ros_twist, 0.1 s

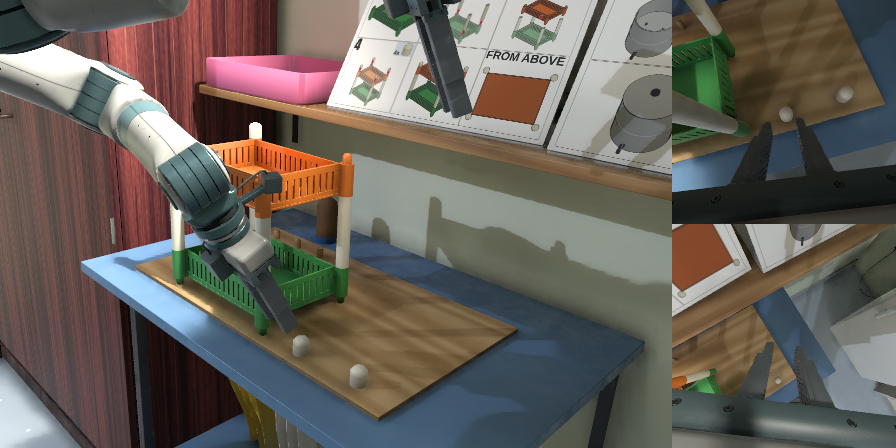R 548 -397 1164, 24 -30 -92, -78 -62 0, 31. L 458 -196 841, 47 -15 -87, -33 -94 -1, 35. Base. Camera -187 -693 1275, 80 50 -34, 55 -84 4

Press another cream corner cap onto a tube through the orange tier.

right_twist: {linear: {x: 0.000, y: 0.000, z: 0.000}, angular: {x: 0.00, y: 0.00, z: 0.00}}
right_gripper: {position: 0.031}
left_twist: {linear: {x: 0.000, y: 0.000, z: 0.000}, angular: {x: 0.00, y: 0.00, z: 0.00}}
left_gripper: {position: 0.035}
cmd_vel: {linear: {x: 0.000, y: 0.000}, angular: {z: 0.00}}
